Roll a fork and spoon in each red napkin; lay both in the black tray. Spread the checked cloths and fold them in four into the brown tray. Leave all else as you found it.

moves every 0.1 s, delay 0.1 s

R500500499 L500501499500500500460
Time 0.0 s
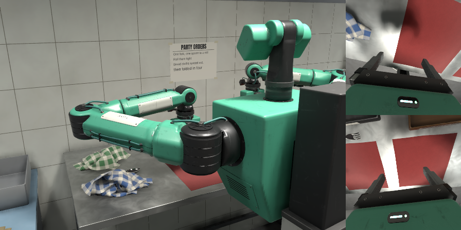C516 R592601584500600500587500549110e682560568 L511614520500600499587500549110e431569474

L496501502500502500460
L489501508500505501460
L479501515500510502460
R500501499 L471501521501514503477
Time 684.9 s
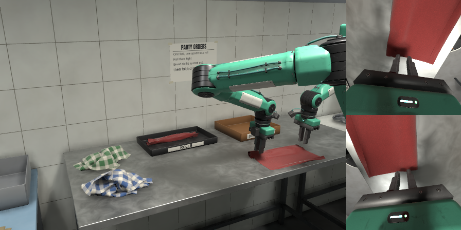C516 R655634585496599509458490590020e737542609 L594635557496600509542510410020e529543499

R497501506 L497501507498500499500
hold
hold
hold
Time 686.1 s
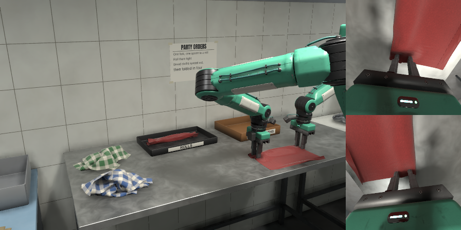C516 R654643588498600505460495591026e733545609 L592643563498600505537506407025e533547503

L501505500
R501503499
L500502499
hold
R500503499500500500497 L500502499500500500497
hold
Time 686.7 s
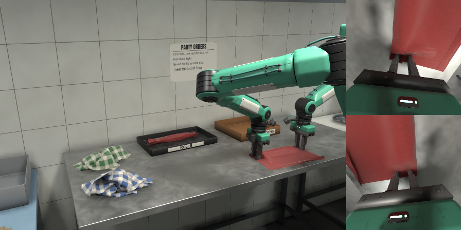C516 R653644588498600505460495591026e733547608 L593644563498600505537505407025e533548503

R501503499500500500497 L500502499500500500497
hold
R501503500500500501497 L500502499500500500497
hold
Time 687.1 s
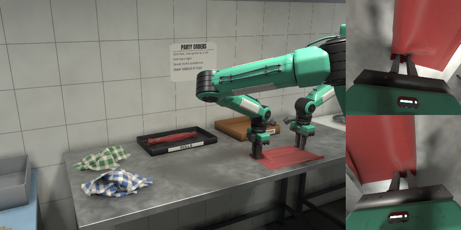C516 R653644588498600505460495591020e733547609 L593644563498600505537505407019e533548503

R501503499500500500497 L500502499500500500497
hold
R501503500500500500497 L500502499500500500497
hold
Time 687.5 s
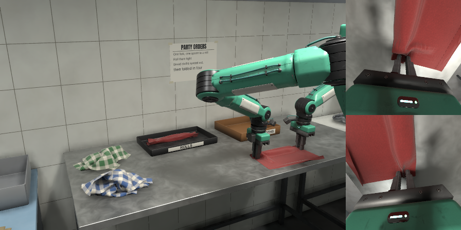C516 R653644588498600504460495591014e733547608 L593645563498600505536505407013e533548503

R501503499500501500497 L500502499500500500497
hold
R500503500500500500497 L500502499500499500497
Le500497501
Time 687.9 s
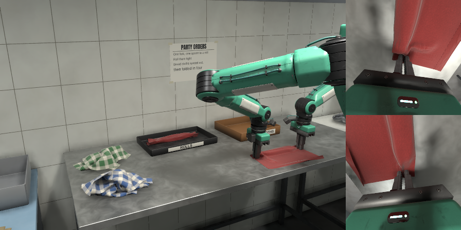C516 R653644588498600504460495592008e733547608 L593644563498600505536505407006e533548503

R501503499
hold
hold
hold
hold
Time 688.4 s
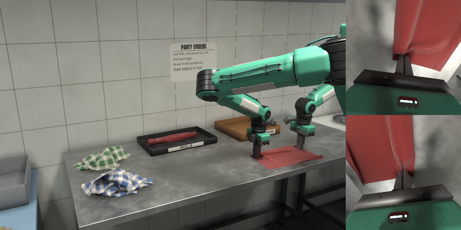C516 R653644588497600505460495591002e733547608 L593644563498600505537505407002e534547503

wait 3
R501503499500500500497
hold
hold
R501503499500500499506
hold
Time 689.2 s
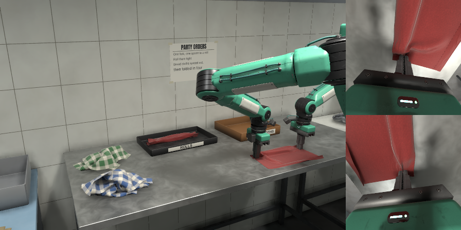C516 R653644588497600505460495591002e733547608 L593644563498600505537505407002e534547503

hold
hold
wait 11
R501501500499500500500 L499500499499500499500
R501498500498500499500 L499497500498500499500
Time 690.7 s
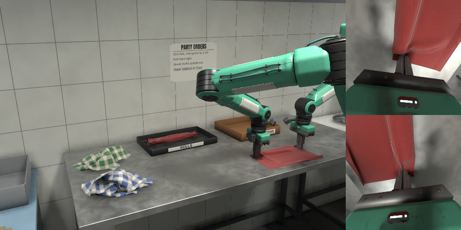C516 R653644588498600504460495591002e733547608 L593644563498600505537505407002e534547503

R500494501497500499500 L499494501497500499500
R500491501496500498500 L499491501496500499500
R500490502495500498500 L498490501495500498500
R499490503495500497500 L499490502495500498500
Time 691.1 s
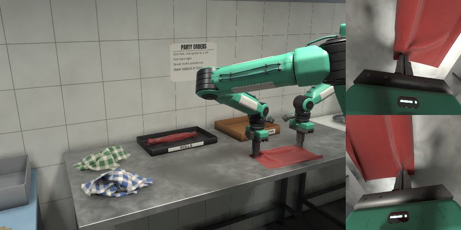C516 R653641589500600499460501592002e733545609 L592641564500600500537500407002e533546504

R499490503495500497500 L499490502494500498500
R499491502494500497500 L499491502494500498500
R499493501495500498500 L500493501495500498500
R499495501497500499500 L500495501497500498500
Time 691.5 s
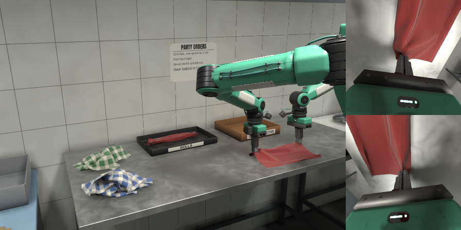C516 R653637590504600492460509591002e733543609 L591637565503600492537491407002e534544505

R500497500 L500497500498500499500
hold
hold
hold
hold
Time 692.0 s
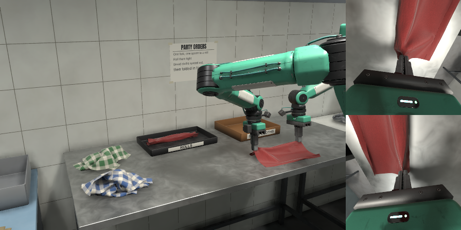C516 R653635591505599489460512591002e733542609 L591636565505599488537488408002e534543506

hold
L499501499
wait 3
R499502498e497497501 L501502499501500500500
R499503496502500501500 L501504498503500501500
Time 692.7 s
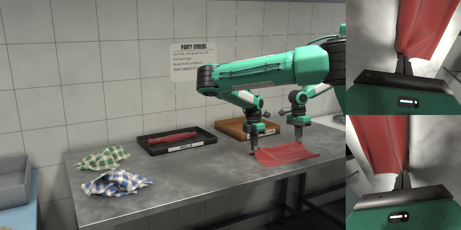C516 R653635591505599489460512591002e733542609 L591636565505599489537488408002e534543506

R498505495504500501500 L501507497504500502500
R498507493505500502500 L502508497504500502500
R498507493505500502500 L502509497505500502500
R499506494505500503500 L502509497505500502500
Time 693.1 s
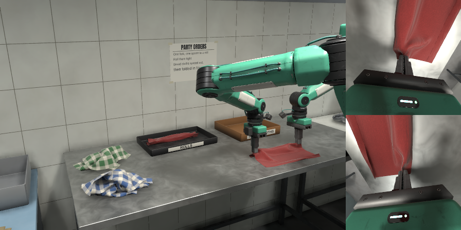C516 R651638588503600495460506591002e731542609 L591639565502600494537494407002e534545505

R499505495504500502500 L502507497504500501500e499499499
R499504496502500501500 L501505497503500501500e499499499
R499503497501500501500
hold
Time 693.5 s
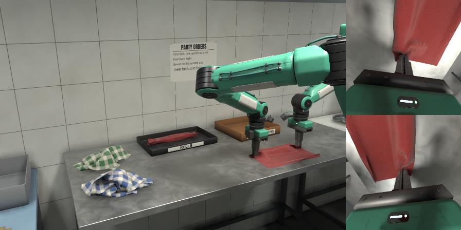C516 R651639587500600499460501592002e731544609 L592641564500600500537500407002e533545504

hold
hold
R502503501 L501502499
R503505502501500500500 L501503499
R504506502 L501504499
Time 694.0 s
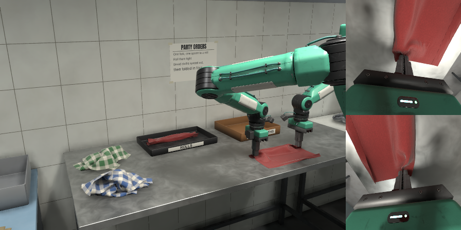C516 R651640587500600500460500592002e731544609 L592642563500600500537500407002e533545504

R504506502 L500504499
R504507502501500501500 L500504499
R503506502 L500503499
L501502499
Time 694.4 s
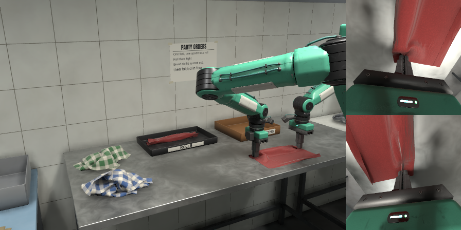C516 R653643588499600501460499592002e732545609 L592643563500600500537500407002e534546504

R501501500
hold
hold
R500501499500500500528
hold
